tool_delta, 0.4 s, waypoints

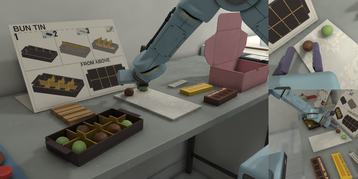R 13 300 946, -19 54 82, 97 -1 23, 47. Camera 369, 0 33 94, 100 -2 0

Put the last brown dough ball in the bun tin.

R493500510
